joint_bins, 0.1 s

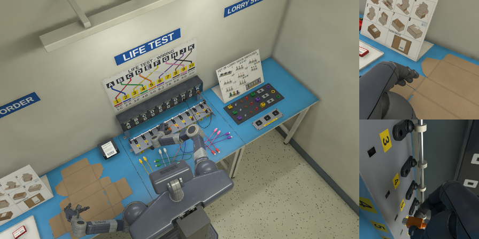R joints 19 79 -117 65 29 -80 54, 628 -269 81, -1 -79 -62, 100 -1 0, 4, tips 15 33 124, 16 60 125, 6 45 62, -10 43 56, -22 42 51. L joints 49 24 19 103 35 -94 8, 408 500 180, 49 -42 -77, -65 -76 0, 96, tips 15 12 123, 21 -106 124, 4 -106 125, -13 -107 122, -28 -104 102. Torso joints 599. Base. Camera -353 154 1855, 48 -25 -84, -53 -85 -5

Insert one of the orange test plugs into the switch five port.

130 128 128 130 126 130 131 0 128 128 128 128 128 128 128 128 128 128 128 128 128 128 128 128 128 128 128 128 128 128 255 128 128 128 128 128 128 128 128 128 128 128 128 128 128 128 128 128 128 128
